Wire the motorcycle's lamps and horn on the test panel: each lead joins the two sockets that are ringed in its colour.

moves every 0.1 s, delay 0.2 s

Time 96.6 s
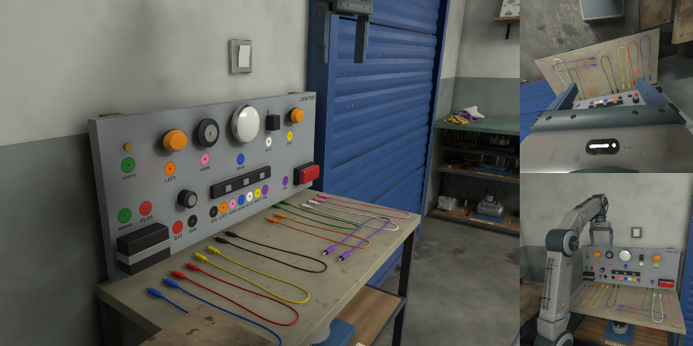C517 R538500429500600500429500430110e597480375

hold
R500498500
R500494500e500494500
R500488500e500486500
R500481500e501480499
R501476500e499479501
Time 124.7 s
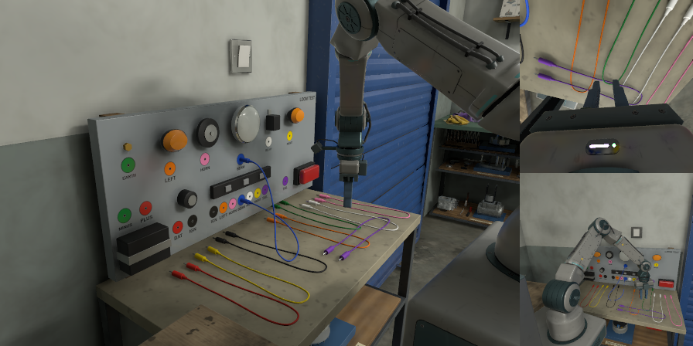C517 R561595490501600500529499596023e550478426

R500500500
hold
R500501499500500500500
R499510497
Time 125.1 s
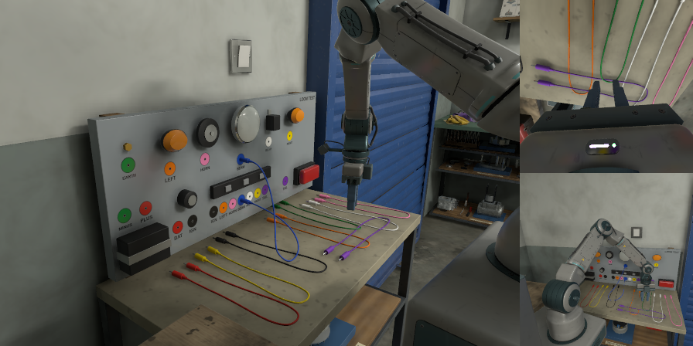C517 R563596490500600500536500593023e550478427

R498522494
R498530493
R498532493
R499527495
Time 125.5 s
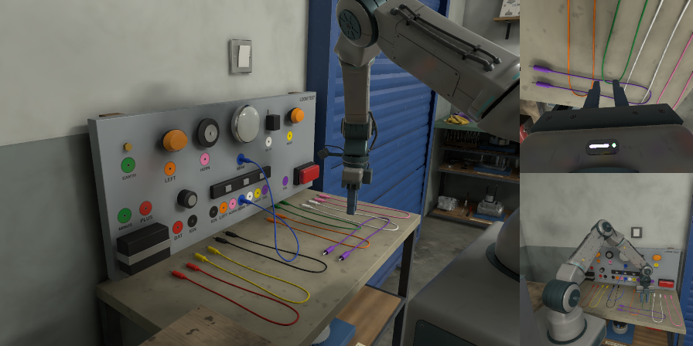C517 R562602489500600500536500593023e549482429

R500520498
R500510500
hold
R500504500500500500477
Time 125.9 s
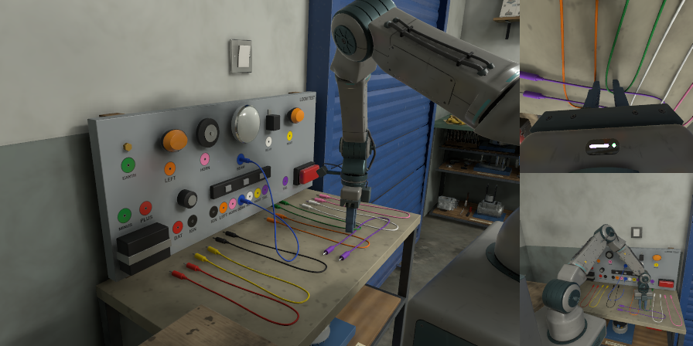C517 R562611487500600500536500593023e549486432

R500503500
hold
hold
hold
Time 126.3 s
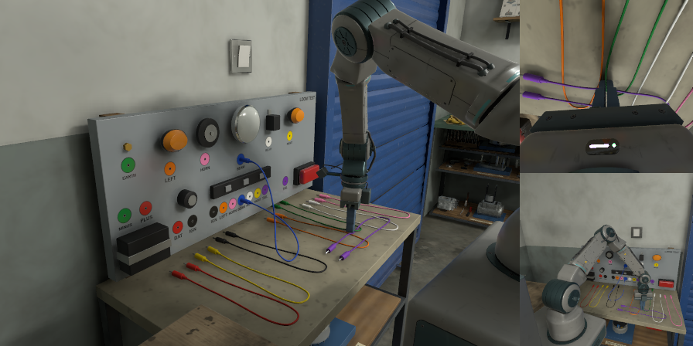C517 R562611487499600500536501593002e549486432

hold
hold
R500490501
R500477502
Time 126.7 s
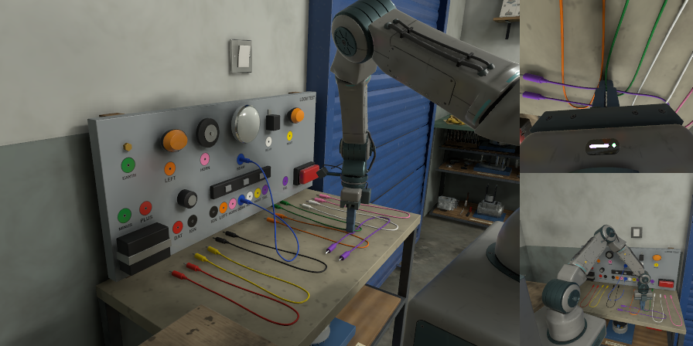C517 R562611487499600499536501593002e549486432

R499464503500498500500
R500456503500496500500
R499451506500495500500
R499448507500494500500
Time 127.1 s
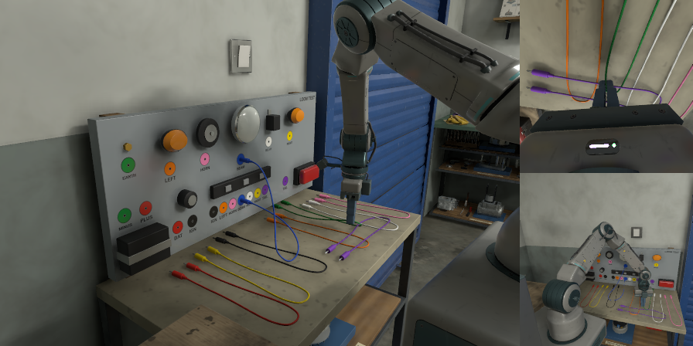C517 R562598488499600500534500594002e550478427

R499447508500493500500
R498447508500492500500
R498447508499490500500
R499447508499488500500
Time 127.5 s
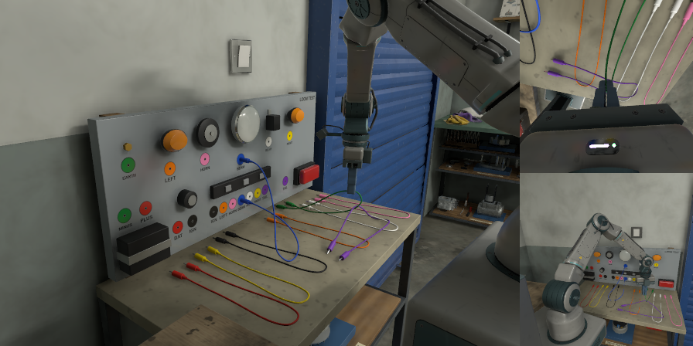C517 R561579490499600501526500597002e554467419

R499448508500485500500e510483488
R498448508500482500500
R498448507500479500500
R499447507500477500500
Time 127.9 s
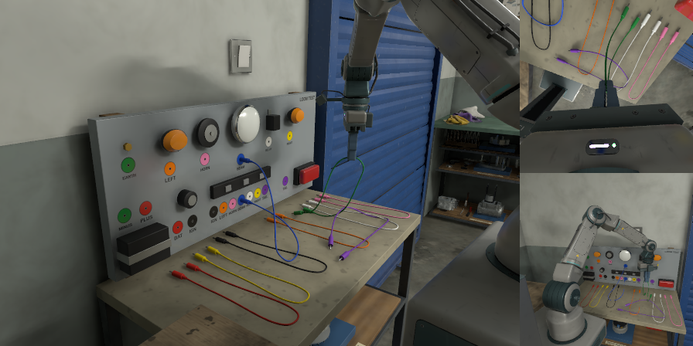C517 R560557494499600500507500600002e558460414

R499447507500475500500
R498447507500475500500
R498448507500475500500
R498448507500475500500
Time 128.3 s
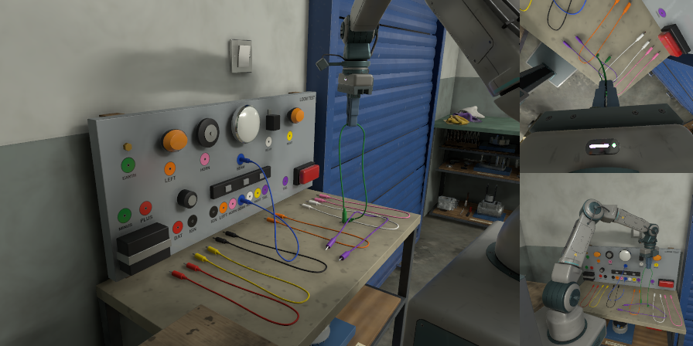C517 R560535497499600500473499596002e565454411

R499449507500475500500
R498452506499477500500
R499461505499482500500
R499473504500487500500
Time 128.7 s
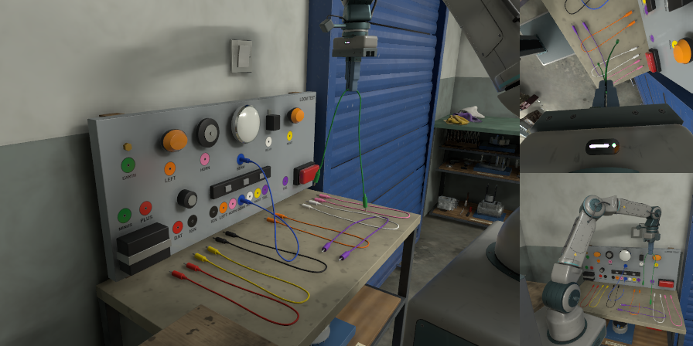C517 R559513499500600501440499580002e571452412

R499486502500493500500
hold
hold
hold
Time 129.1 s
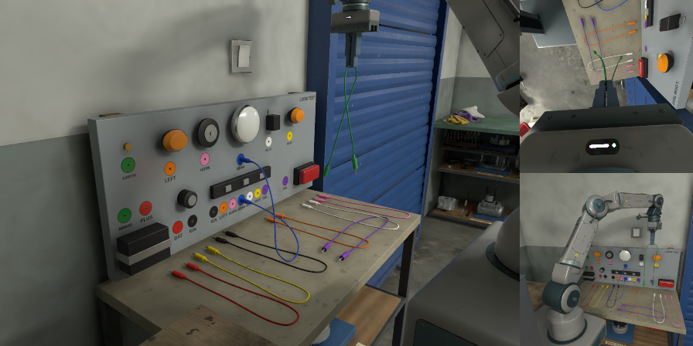C517 R559503500500600500428500570002e572452414

hold
hold
hold
hold
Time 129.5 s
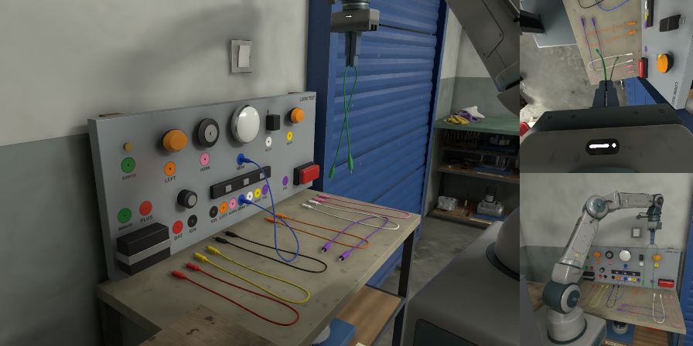C517 R559503500500600500428500570002e572452414

hold
hold
hold
hold
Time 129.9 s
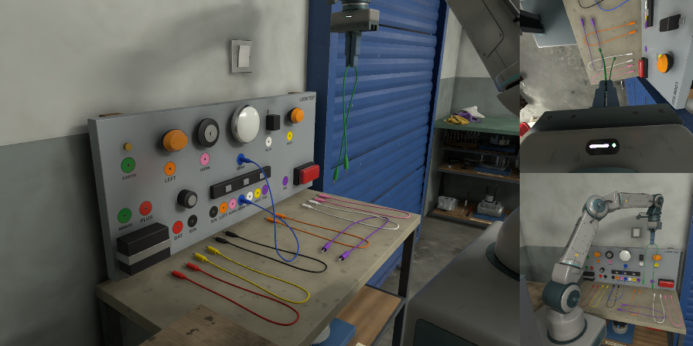C517 R559503500500600500428500570002e572452414

hold
hold
hold
hold
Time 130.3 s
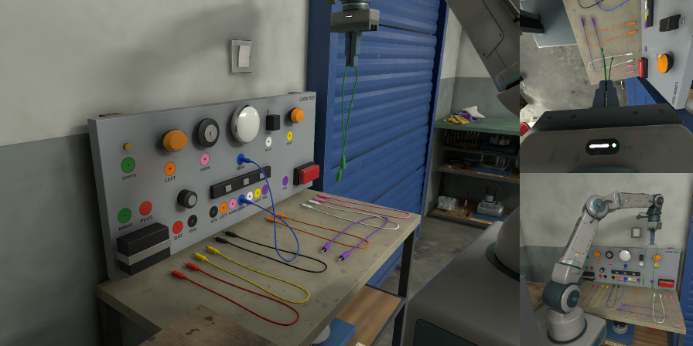C517 R559503500500600500428500570002e572452414

hold
hold
hold
hold
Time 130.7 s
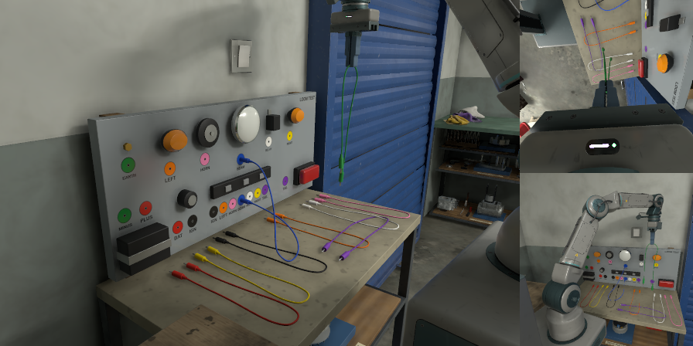C517 R559503500500600500428500570002e572452414

hold
hold
hold
hold
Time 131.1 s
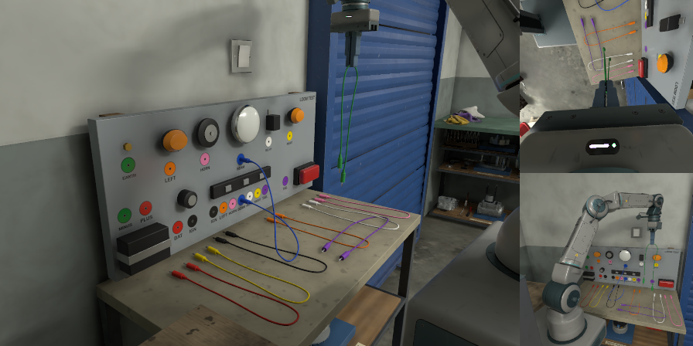C517 R559503500500600500428500570002e572452414

hold
hold
hold
hold
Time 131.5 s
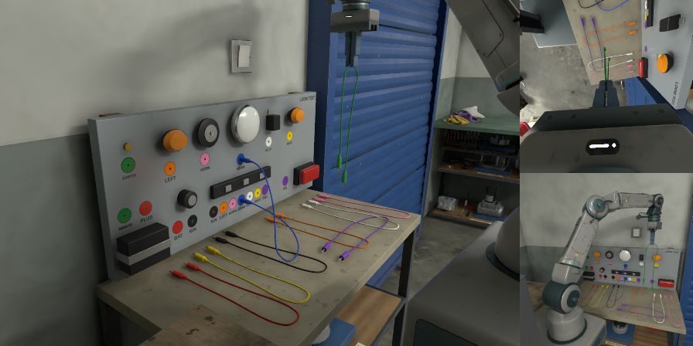C517 R559503500500600500428500570002e572452414

hold
hold
hold
hold
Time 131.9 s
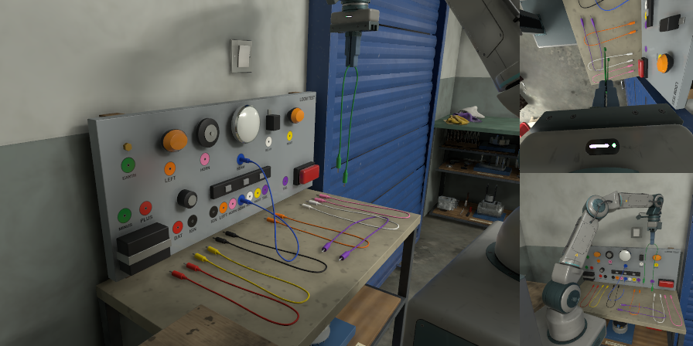C517 R559503500500600500428500570002e572452414

hold
hold
hold
R496500497500499500500
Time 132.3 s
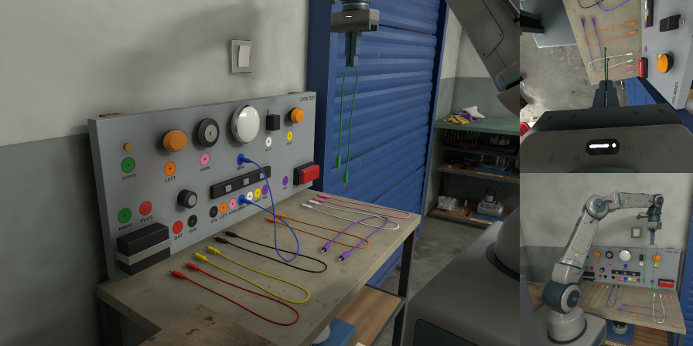C517 R559503500500600500428500570002e572452414

R492500494500498500500
R487500489500497500500
R484500486500496500500
R480500483500495500500
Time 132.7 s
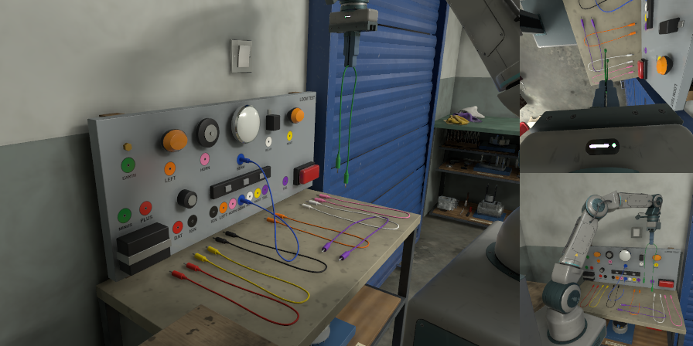C517 R557503499500600500427500568002e571451412

R475500480500495500500
R470500476500494500500
R466500472500493500500
R462501468500491501500
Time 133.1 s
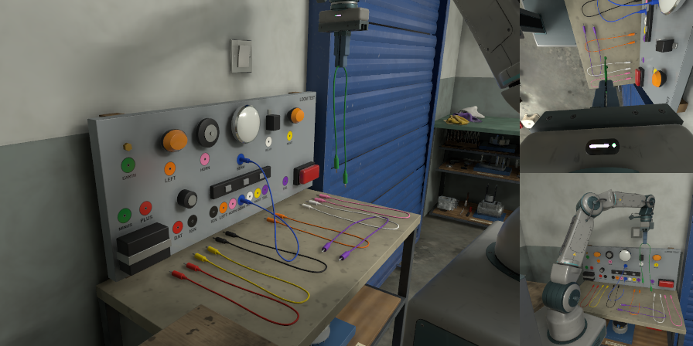C517 R548503491500600500423500563002e570448405

R458501465500491501500
R457500464500490500500
R456500464500490500500e490498481
R457501465499491500500
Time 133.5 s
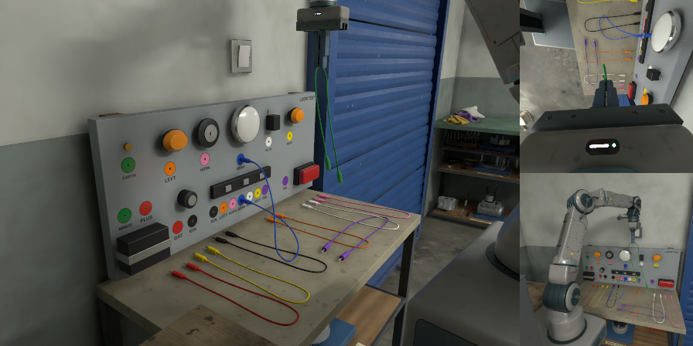C517 R532504477499600500415499553002e568445396

R456501465499491500500
R456501465500490500500
R457501464500490500500
R457501464500490500500
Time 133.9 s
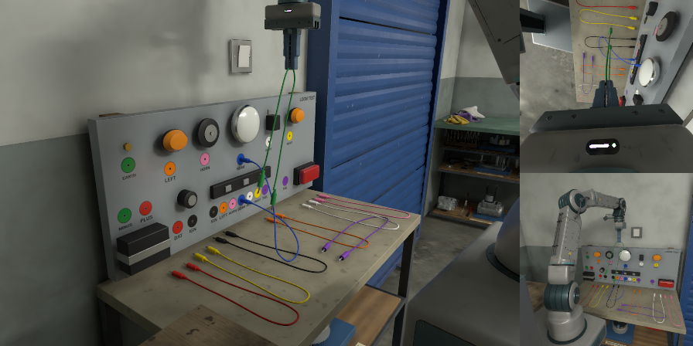C517 R514504462499600500409500541002e564446390

R456501464500491501500
R456501464500491501500
R457501464500490500500
R457501464500490500500
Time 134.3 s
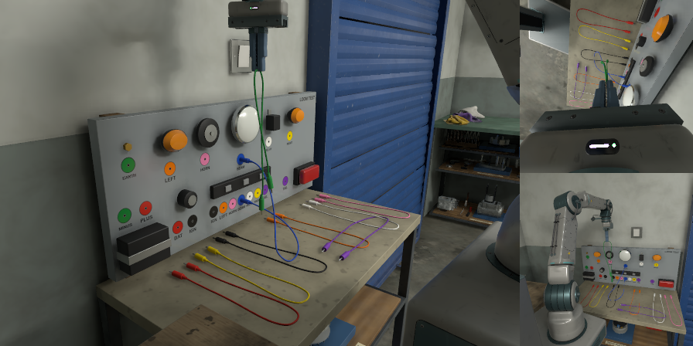C517 R496505447499600500404499528002e559447386

R457502465500491500500
R460504467500491501500
R463507469499492501500
R468512473499493500500
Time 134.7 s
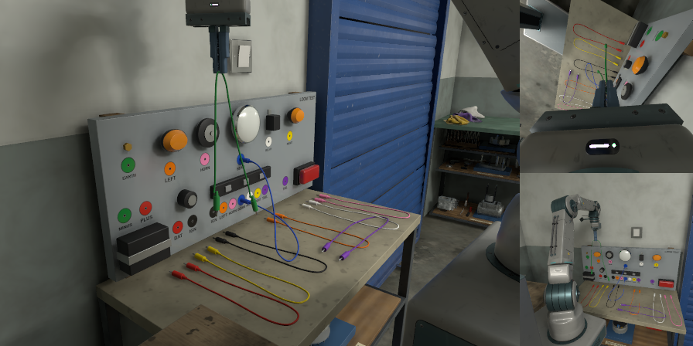C517 R478505431500600500401500514002e550452383

R473516476500493500500
R478520480500494500500
R483522483500495501500
R489528487500497500500
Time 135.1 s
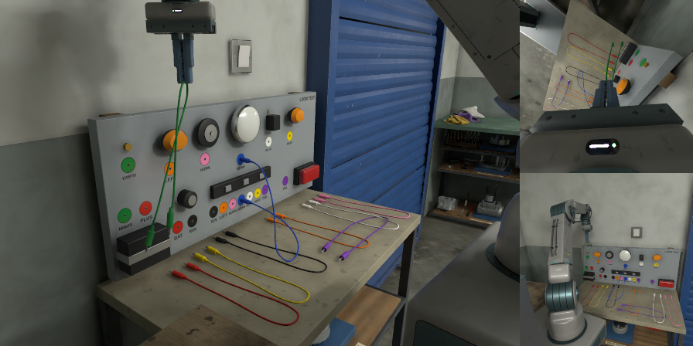C517 R465511420499600500400499503002e543457380

R495532490500498500500
R503536493
R510538496500499501500e503495492
R516539499
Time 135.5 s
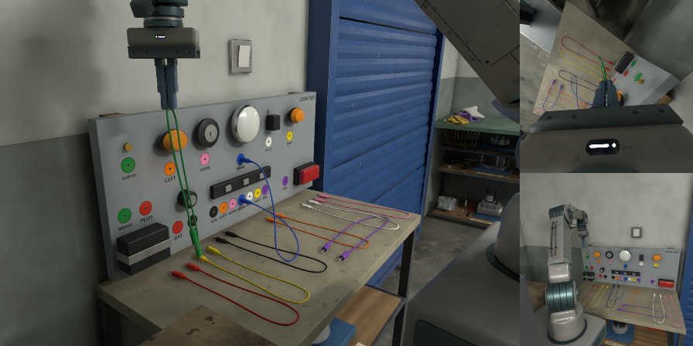C517 R461523415500600500400500499002e541458378

R520540499
R523540500
R526540500
R529539499
